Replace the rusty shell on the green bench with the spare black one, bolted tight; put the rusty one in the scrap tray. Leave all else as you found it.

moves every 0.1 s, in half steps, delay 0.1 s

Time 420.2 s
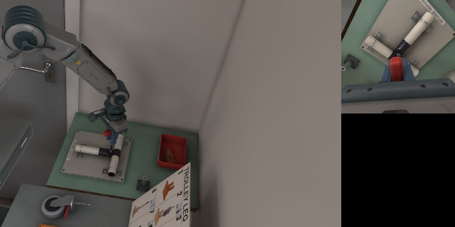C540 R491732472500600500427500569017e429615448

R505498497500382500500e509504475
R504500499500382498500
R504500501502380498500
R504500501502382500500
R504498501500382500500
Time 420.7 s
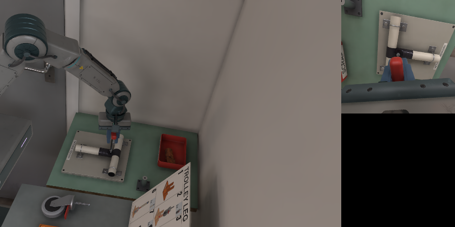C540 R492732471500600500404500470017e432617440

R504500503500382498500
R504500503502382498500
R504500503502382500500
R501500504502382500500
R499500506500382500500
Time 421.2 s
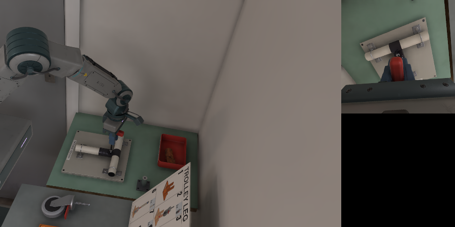C540 R493732472500600500478500402017e436620431

R499500504502388498500
R500500502502428500500
R500502500500472500500
hold
R500504502500500500500
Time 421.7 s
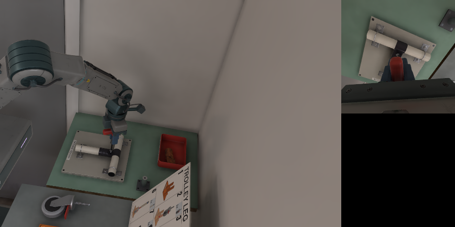C540 R493732473500600500541500409017e439624424

R500508500
R500510500
hold
R500502498
hold
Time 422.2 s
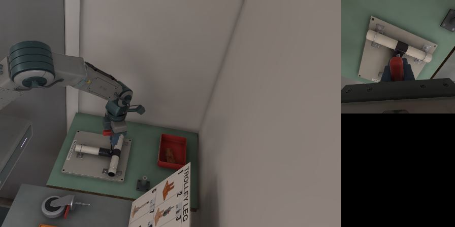C540 R493734473500600500541500409017e440624425

hold
R500502498498548500500
R501502496498594500500
R499502494498618500500
R499502494498620502500
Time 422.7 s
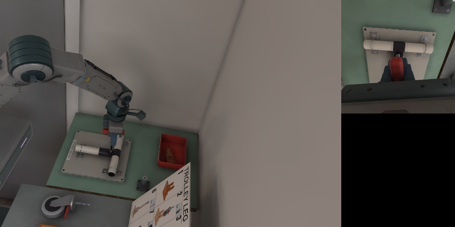C540 R493734473500600500500500400017e439623427

R499502496498620502500
R497502495498620502500
R496502497496620499500
R496502497498620500500
R496502497498620502500
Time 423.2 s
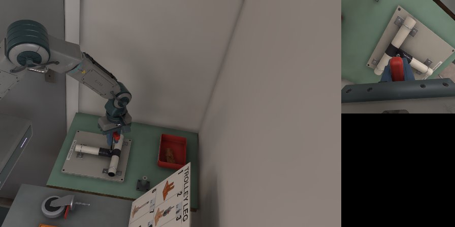C540 R492734472500600500412500452017e435619437

R496502499498620502500
R496502499498620502500
R496504501498620500500
R496504501498620500500
R497504504498620500500
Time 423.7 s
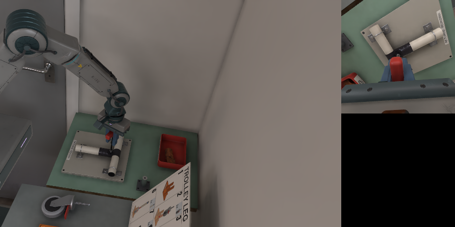C540 R491734472500600501416500554017e431616446

R497504504498620500500
R499504504498620500500
R499504504500620500500
R501504504500620500500
R502504502500620500500
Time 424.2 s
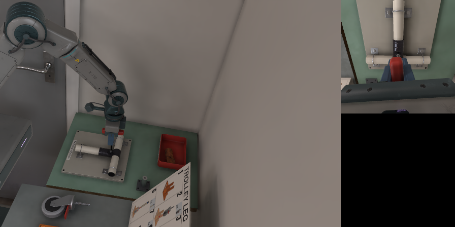C540 R490734473500600500506500600017e428616455

R504504503498620500500
R504504503498620500500
R504504503498620500500
R506504501498620500500
R506504499498620500500
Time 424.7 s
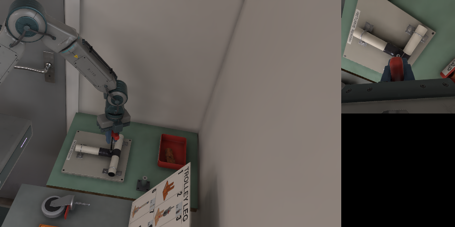C540 R491734474500600500591500542017e426617463

R504504499498620500500
R505502497498620500500
R505502497498620500500
R503502496498620500500
R503502496496620499500
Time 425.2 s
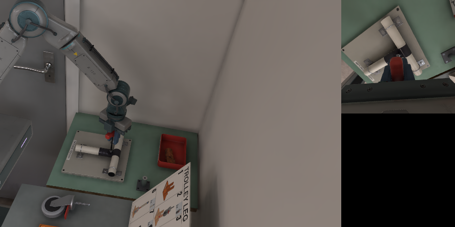C540 R492734474500600501581501441017e425619472

R503502494498612500500
R501502496498572500500
hold
R500502498498504500500
hold
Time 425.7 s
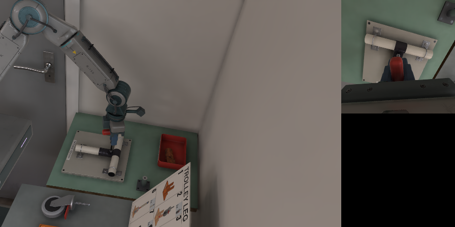C540 R492734474500600500529500404017e423621479

R500500498
R500494500500490500500
R500488500500476500500
R500488500500440500500
R498494502500404500500
R497500504500386500500
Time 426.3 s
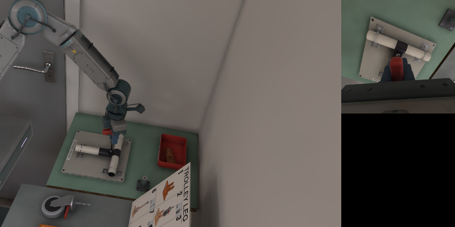C540 R492732474500600500547500412017e423620477

R495500503500382500500
R496500501502382500500
R496498501502382500500
R496500499502382500500
R496500499500382500500
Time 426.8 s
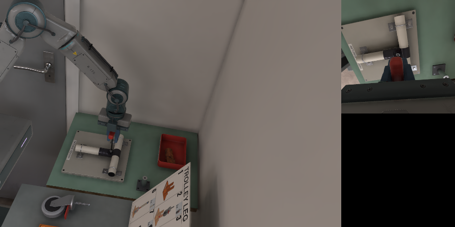C540 R491732474500600500600500496017e424617468

R496500497500382500500
R494500497500382500500
R495500495500382500500
R497498495500382500500e507496475
R499498496502382502500
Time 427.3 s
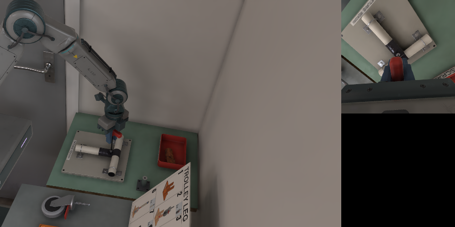C540 R490733474501600500553500585017e426615459

R501500496502382502500
R501500494500382500500
R501500494500382498500
R501498496502382500500
R503500496502382500500
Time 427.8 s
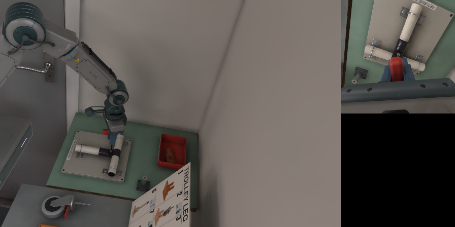C540 R490732472500600500453500588017e428615452

R505500497502380500500
R504500499500380498500
R504500499500382498500
R504500501500382500500
R504500501502382500500
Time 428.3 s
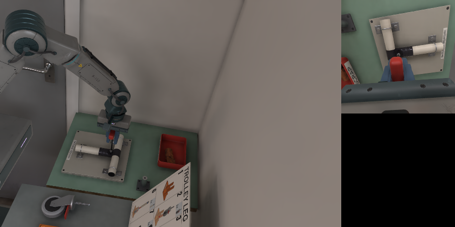C540 R491733472500600500400500491017e432617441

R504498501502382500500
R504498503502382498500
R503500505500382498500
R503500505500382500500e513512472
R501500504502382500500
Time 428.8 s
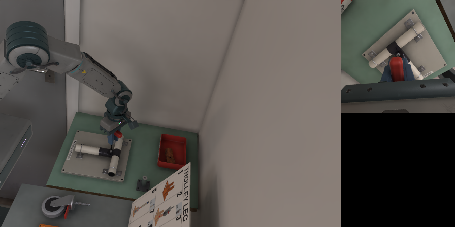C540 R492732472500600500449500414017e435619434

R501500504502382500500
R500500502502390500500
R500500502500428500500
R498502502500470500500
R498502502
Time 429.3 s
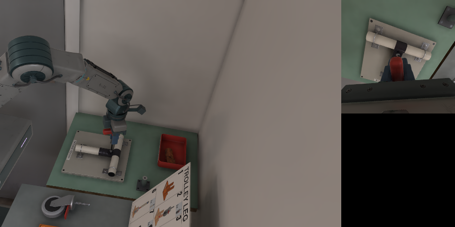C540 R493733473500600500540500408017e439623426

R500504500
R500508498
R500510500
hold
hold
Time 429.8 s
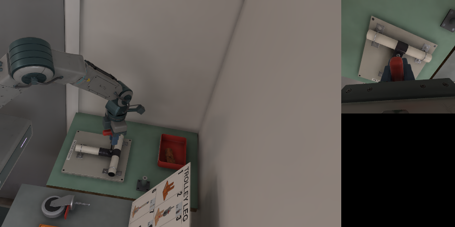C540 R493734473500600500541500409017e440623426

R500502498500548500500
R501502496498596500500
R501502496498618500500
R499502496498620502500
R499502496498620502500
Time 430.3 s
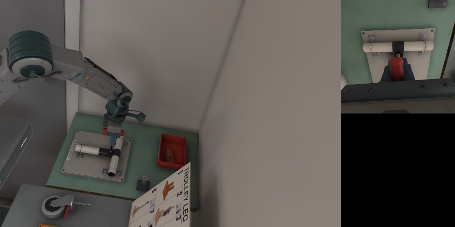C540 R493734472500600500489500401017e438621431

R497502495498620502500
R497502495498620500500
R496502497498620500500
R496504497498620502500
R496504499498620502500
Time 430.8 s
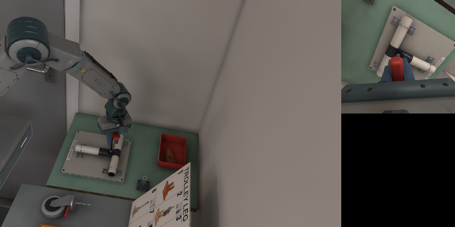C540 R492734472500600501408500462017e434618440

R496504499498620500500
R496504501498620500500
R498504502498620500500
R498504502498620502500
R499504504498620500500
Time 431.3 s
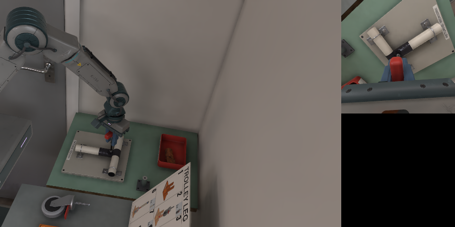C540 R491734472500600500422500562017e430616449

R499504504498620500500
R499504504500620500500
R502504502500620500500
R502504502498620500500
R504504503498620500500
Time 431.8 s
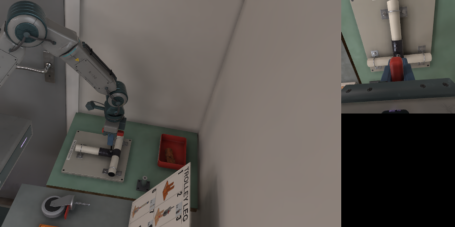C540 R490734473500600501527499596017e427616459

R504504503498620500500
R504504501498620500500
R504504501498620500500
R504504499498620500500
R504504499498620500500
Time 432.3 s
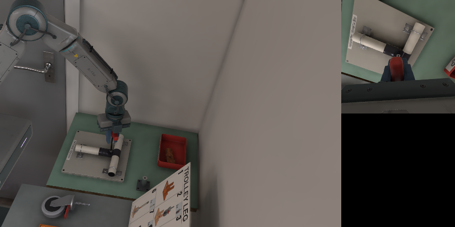C540 R491734474500600501598500522017e425617468

R505504497498620500500
R505502497498620500500
R505502497498620500500
R503502494496620499500
R503502494496612499500e491520549
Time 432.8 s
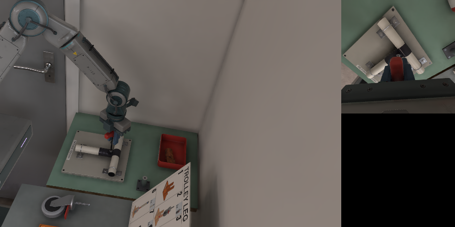C540 R492734474500600501566501425017e423621478

R501502496498572500500
R500502498498528500500
R500502498
hold
R500500498
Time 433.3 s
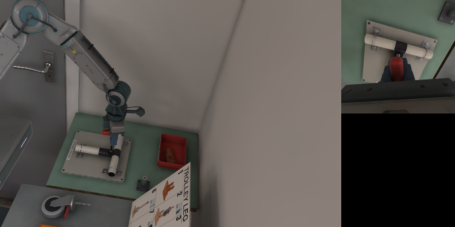C540 R492734474500600500529500404017e423622482

R500494498500492500500
R500488500500476500500
R498488500500440500500
R498494502500404500500
R497500504500386500500
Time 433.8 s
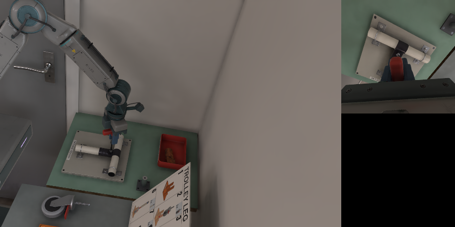C540 R492733474500600500555500417017e422621480

R497500504500382500500
R496500501500382500500
R496500499502382502500
R496500499502382502500
R496498499502382500500
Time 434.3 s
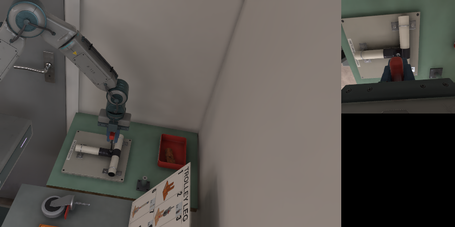C540 R491733474500600500600500507017e424617470

R496498497502382500500
R496498497500382500500
R496500497500382500500
R496500497502382500500
R499500494502382500500
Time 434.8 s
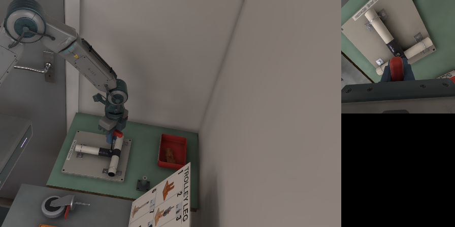C540 R490733474500600500534500594017e427615459

R501500494500382500500
R501500496500382500500
R501500496500382500500
R501500494502382500500e507502473
R503500496502382500500
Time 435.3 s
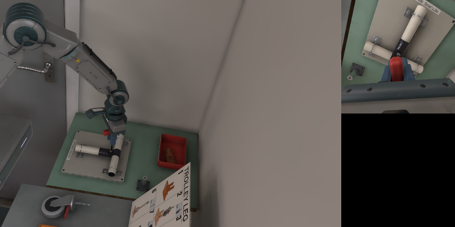C540 R491733472500600500443500582017e429615452

R502498498502382500500
R504498499500382500500
R504500499500382498500
R504500501502380498500
R504500501502380500500
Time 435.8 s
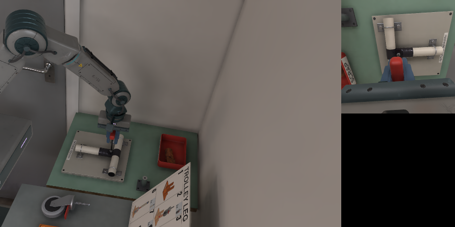C540 R492733472500600500400500492017e431616445

R504500501502382500500
R504500503500382500500
R504500503500382498500
R503498505502382498500
R501498504502382500500
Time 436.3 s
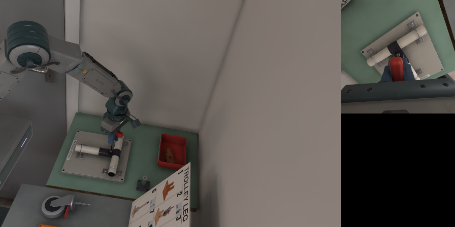C540 R493733472500600500468500405017e435619434

R499500504502382500500
R499500504502390500500e513512472
R500502502500428500500
hold
R498504500500496500500
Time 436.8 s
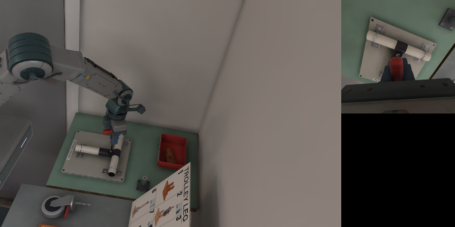C540 R493733473500600500540500408017e438622428

R498504500
R500506500
R500508500
R500508498
hold
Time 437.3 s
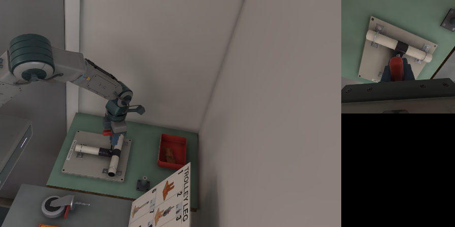C540 R493734473500600500540500409017e439622428

hold
R500502498498548500500
R501502496498596500500
R499502496498620500500
R499502496498622500500
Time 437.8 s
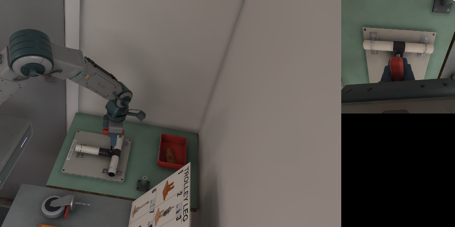C540 R493734473500600500499500400017e438621431

R499502496498622502500
R499502496498622502500
R497502495498622500500
R496502497498622500500
R496504497498622500500
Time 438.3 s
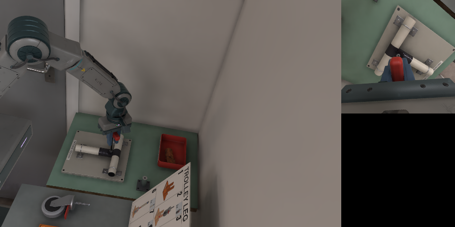C540 R492734472500600500411500454017e434618440

R496504499498622502500
R496504499498622500500
R496504501498622500500
R498504502498622500500
R498504502500622500500
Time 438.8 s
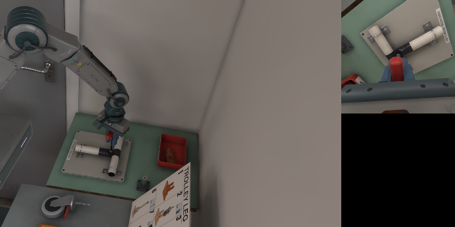C540 R491734472500600500418500557017e431616449

R499504504500622500500
R499504504498622500500
R501504504498622500500
R502504502498622500500
R504504503500622500500
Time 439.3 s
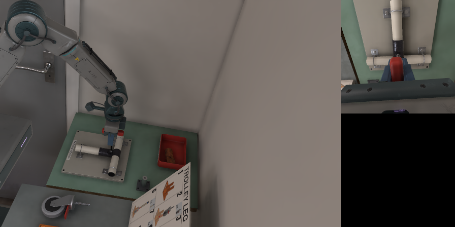C540 R490734473500600500512500599017e428616458

R504504503498622500500
R504504503498622500500
R504504501498622498500
R506504499498624498500
R506504499498616500500
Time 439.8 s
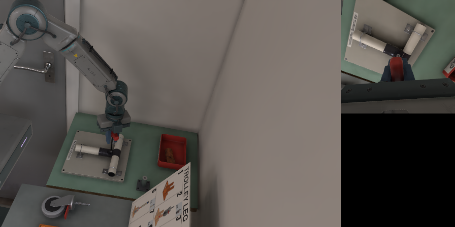C540 R491734474500600500593500537017e426617467

R504504499498576500500
hold
hold
R500504498500504500500
hold
hold
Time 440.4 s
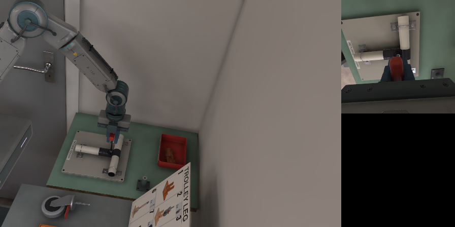C540 R491734474500600500600500494017e425618471

R500496498498494500500
R500488498500480500500
R498488498500446500500
R498490498500416500500
R496500499500400500500
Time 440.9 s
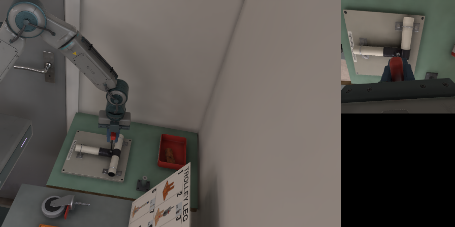C540 R491733474500600500598500519017e424617469

R498500500500398500500
R496498497500398500500
R496500497500406500500
R498502498500440500500
R500502498502476500500
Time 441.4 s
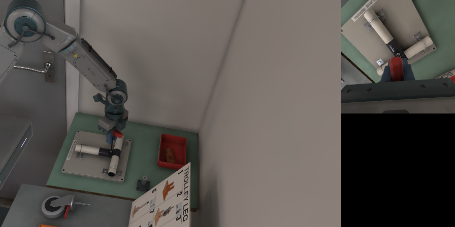C540 R490733473501600500547500588017e426616461

R500502500
R500504500500500500500
R498508500
R498510500
hold
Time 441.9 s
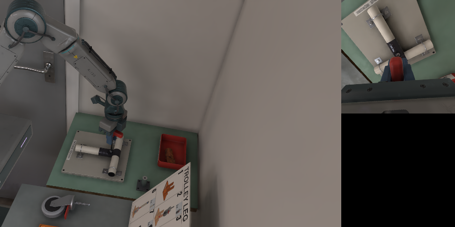C540 R490733473501600500546499589017e426616461

R500510500500500502500
hold
hold
R500506500
R500502500500504502500
R500500502500524500500
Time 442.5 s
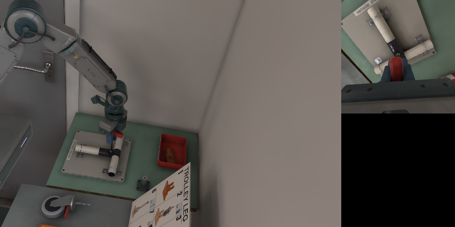C540 R490733473501600500545500589017e426616461

R500500502500546500500
R500500502500556500500
R502502500500558500500
R502502498500558500500e495506526
R502500500498558500500
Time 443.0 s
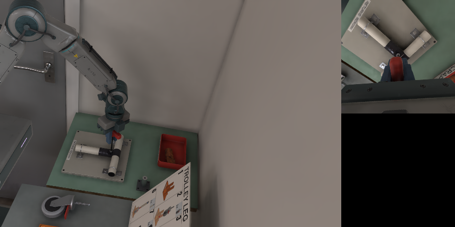C540 R491734474500600500574500567017e426616464

R502500500498558500500
R502500500498558500500
R502500500500558500500
R502500498500558500500
R502500500498554498500
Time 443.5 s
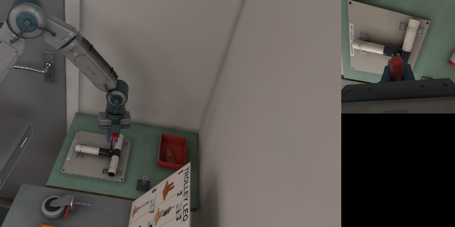C540 R491734474500600500598500521017e425618470

R502500500498550498500
R502504500498540500500
R502506498500532500500
R500506498500518500500
R500506498
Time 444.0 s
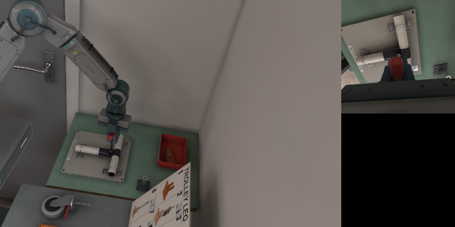C540 R491734474500600500598500480017e424619474

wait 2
R500504500
R500500500500502500500
R502500498500522500500
R502500498500544500500
R502500498498556500500
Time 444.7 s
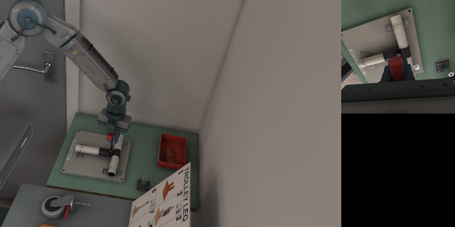C540 R491734474500600500596500471017e424619474

R502502498498558498500
R503502496498558498500
R503502496498558500500
R503502496498558500500
R503502496498558500500
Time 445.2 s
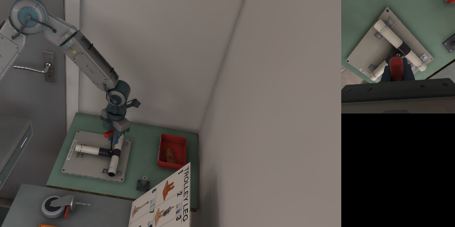C540 R492734474500600500569500428017e423621479

R503500496498558498500
R503500496498558498500
R503500496498554498500
R501502496500552500500
R501502496500546500500
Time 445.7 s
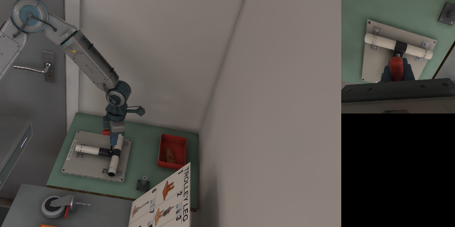C540 R492734474500600500523500403017e422624485

R501504496500538500500
R500504498498524500500
hold
hold
R500504498500474500500
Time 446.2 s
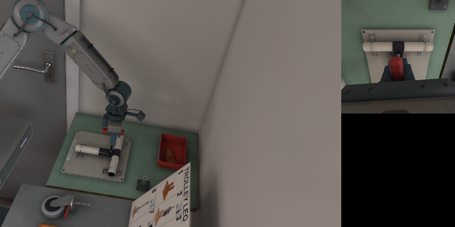C540 R492734474500600500504500400017e422625486

R500504500500446500500
R500504500500454500500
R500500500500480500500
hold
hold
